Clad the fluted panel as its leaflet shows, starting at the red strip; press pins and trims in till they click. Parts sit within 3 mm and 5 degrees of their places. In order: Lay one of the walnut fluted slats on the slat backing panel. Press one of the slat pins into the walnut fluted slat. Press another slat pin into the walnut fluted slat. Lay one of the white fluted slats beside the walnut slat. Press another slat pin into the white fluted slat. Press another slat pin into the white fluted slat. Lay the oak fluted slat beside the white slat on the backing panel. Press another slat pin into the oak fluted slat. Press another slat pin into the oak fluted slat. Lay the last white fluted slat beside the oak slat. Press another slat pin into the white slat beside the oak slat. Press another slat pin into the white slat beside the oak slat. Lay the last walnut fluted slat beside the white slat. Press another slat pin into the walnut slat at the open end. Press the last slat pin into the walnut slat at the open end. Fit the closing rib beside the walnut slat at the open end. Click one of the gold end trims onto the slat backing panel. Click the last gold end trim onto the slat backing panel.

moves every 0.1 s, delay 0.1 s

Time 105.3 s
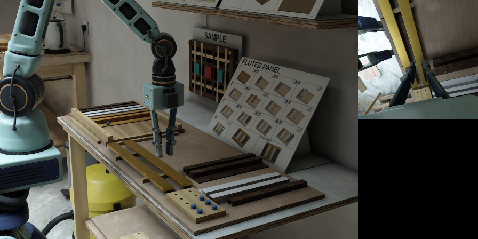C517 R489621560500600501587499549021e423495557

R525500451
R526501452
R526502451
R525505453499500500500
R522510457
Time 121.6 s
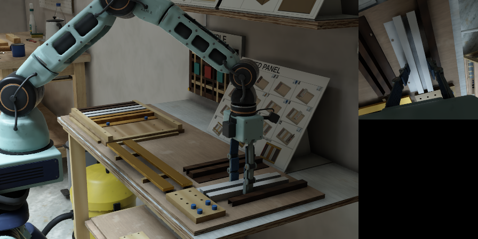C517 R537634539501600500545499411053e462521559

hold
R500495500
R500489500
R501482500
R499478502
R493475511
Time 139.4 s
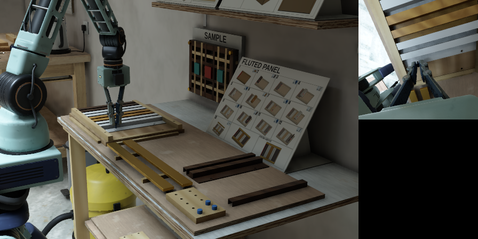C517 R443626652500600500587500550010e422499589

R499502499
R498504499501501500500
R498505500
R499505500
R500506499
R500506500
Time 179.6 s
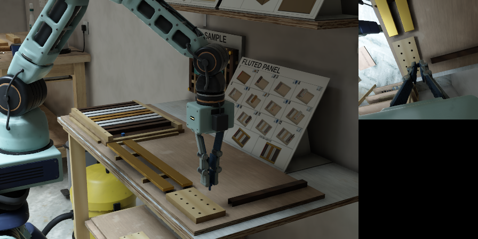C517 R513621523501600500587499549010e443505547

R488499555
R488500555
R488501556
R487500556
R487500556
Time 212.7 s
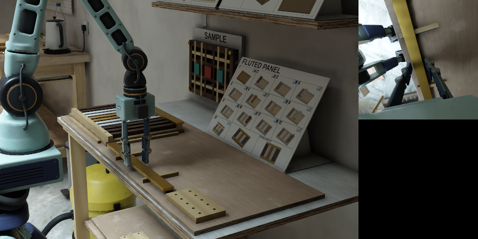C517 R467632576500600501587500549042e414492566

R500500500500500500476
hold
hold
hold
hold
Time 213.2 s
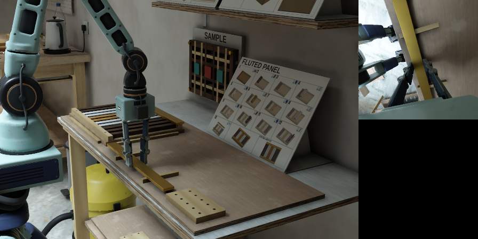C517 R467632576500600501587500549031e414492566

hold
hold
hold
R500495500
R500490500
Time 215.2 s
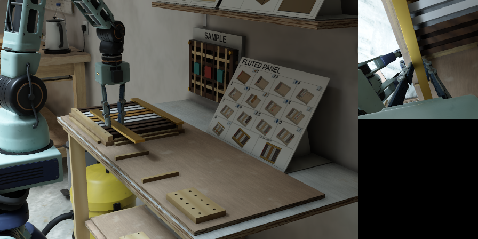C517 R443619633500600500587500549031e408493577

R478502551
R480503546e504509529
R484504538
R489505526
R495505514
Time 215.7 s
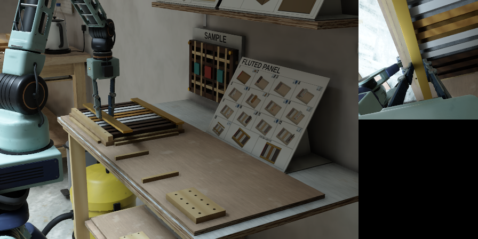C517 R433620656500600500587500549031e411497590

R498504506
hold
hold
hold
hold
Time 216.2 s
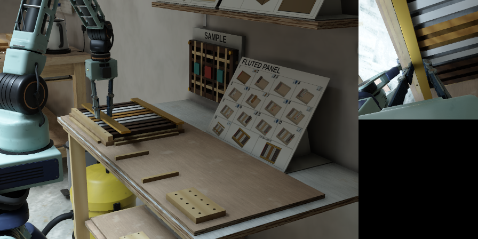C517 R432622659500600501587500549031e412498593

R500500500
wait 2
R495500503500500499500
R488501507
R479501512
R475501515
R476502514
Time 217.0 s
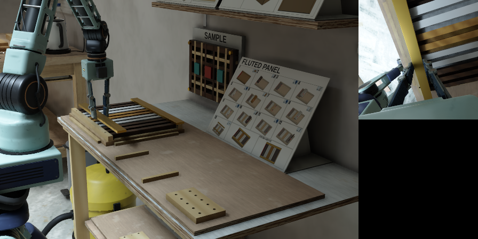C517 R425622663501600501587499549031e409499596

R481502512
R488503508
R494503504
R497505501
R499506500
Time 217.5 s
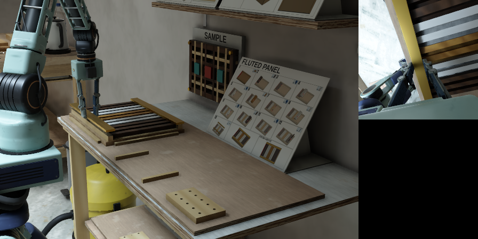C517 R418624668501600501587499549031e408500599

R500505500
hold
hold
hold
R500505500
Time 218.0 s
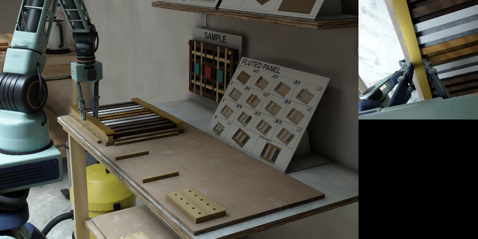C517 R418625668500600501587499549031e409501599

R500510500
R500513500
R500516500
R500517500
R500515500
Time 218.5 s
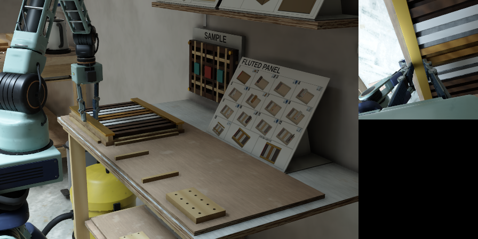C517 R418627668501600501587499549031e409501601

R500510500
R500505500
R500501500
R500498500
R500497500
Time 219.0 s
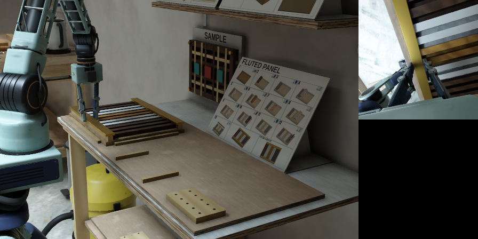C517 R418627668501600501587499549031e409501600

hold
hold
R500497500499500500511
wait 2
R500500500500500500500
R500497500
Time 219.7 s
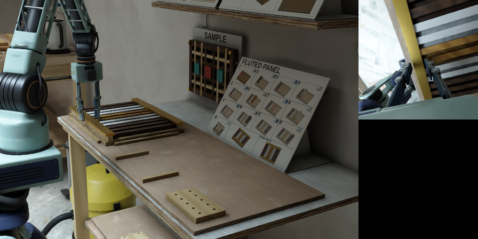C517 R418626668501600500587499549042e409501600

R500491499
R500480499
R499468497
R499461492500500500538
R498459483
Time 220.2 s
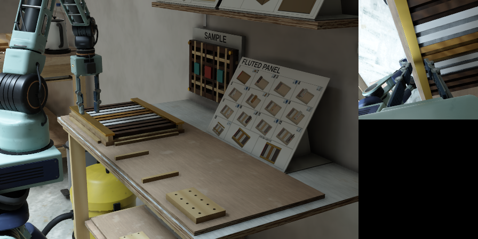C517 R418615667501600501587499549042e406497592

R498465477
R497472477
R497480481
R498488488
R500494494
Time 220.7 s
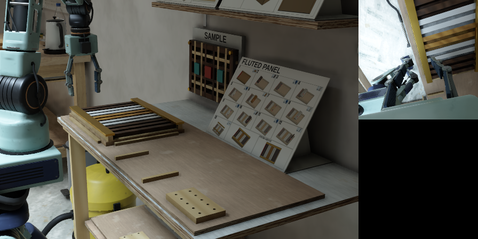C517 R417599656501600501587498549080e401492577

hold
R500500499
hold
hold
hold
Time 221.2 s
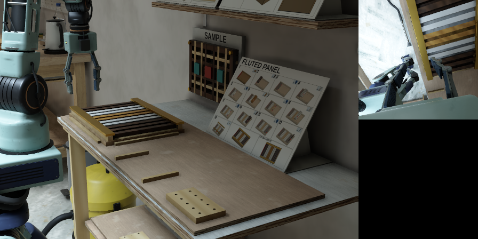C517 R417598655501600501587499549080e400492577

hold
hold
hold
hold
hold
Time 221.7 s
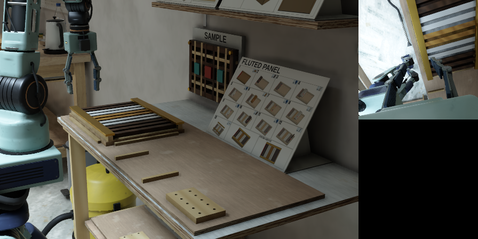C517 R417599655501600501587499549080e400492577

done
